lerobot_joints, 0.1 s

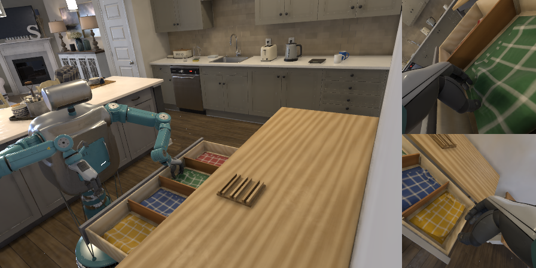R joints 117 53 -92 121 77 -84 69, 487 -199 1003, -15 0 -99, 99 1 -15, 35, tips 15 22 124, 21 72 125, 4 72 125. L joints 77 41 -92 98 53 -109 148, 479 304 759, -5 0 -100, 0 -100 0, 41, tips 15 -19 124, 21 -78 125, 4 -73 125. Torso joints 234. Base. Camera 1412 -599 1616, -56 71 -43, 81 58 -11
{"right_j1.pos": 116.8, "right_j2.pos": 52.5, "right_j3.pos": -92.3, "right_j4.pos": 121.2, "right_j5.pos": 77.0, "right_j6.pos": -83.6, "right_j7.pos": 69.2, "right_grip.pos": 36, "right_thumb_x.pos": 15.2, "right_thumb_y.pos": 21.8, "right_thumb_z.pos": 124.1, "right_index_x.pos": 20.8, "right_index_y.pos": 71.9, "right_index_z.pos": 125.4, "right_middle_x.pos": 3.9, "right_middle_y.pos": 71.7, "right_middle_z.pos": 125.1, "left_j1.pos": 77.5, "left_j2.pos": 40.7, "left_j3.pos": -91.9, "left_j4.pos": 97.6, "left_j5.pos": 52.8, "left_j6.pos": -109.2, "left_j7.pos": 148.3, "left_grip.pos": 42, "left_thumb_x.pos": 15.3, "left_thumb_y.pos": -19.3, "left_thumb_z.pos": 124.1, "left_index_x.pos": 21.1, "left_index_y.pos": -77.6, "left_index_z.pos": 125.1, "left_middle_x.pos": 4.3, "left_middle_y.pos": -72.5, "left_middle_z.pos": 125.3, "t1.pos": 234.3, "forward.pos": 0.0, "left.pos": 0.0, "turn_left.pos": 0.0}

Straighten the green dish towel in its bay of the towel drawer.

{"right_j1.pos": 116.7, "right_j2.pos": 52.5, "right_j3.pos": -92.4, "right_j4.pos": 121.2, "right_j5.pos": 77.0, "right_j6.pos": -83.5, "right_j7.pos": 69.2, "right_grip.pos": 36, "right_thumb_x.pos": 15.3, "right_thumb_y.pos": 21.3, "right_thumb_z.pos": 124.0, "right_index_x.pos": 20.8, "right_index_y.pos": 72.0, "right_index_z.pos": 125.4, "right_middle_x.pos": 4.0, "right_middle_y.pos": 71.7, "right_middle_z.pos": 125.1, "left_j1.pos": 77.7, "left_j2.pos": 41.5, "left_j3.pos": -91.6, "left_j4.pos": 98.7, "left_j5.pos": 52.7, "left_j6.pos": -109.3, "left_j7.pos": 148.7, "left_grip.pos": 38, "left_thumb_x.pos": 15.3, "left_thumb_y.pos": -24.3, "left_thumb_z.pos": 124.1, "left_index_x.pos": 21.1, "left_index_y.pos": -76.6, "left_index_z.pos": 125.1, "left_middle_x.pos": 4.3, "left_middle_y.pos": -71.5, "left_middle_z.pos": 125.3, "t1.pos": 234.3, "forward.pos": 0.0, "left.pos": 0.0, "turn_left.pos": 0.0}
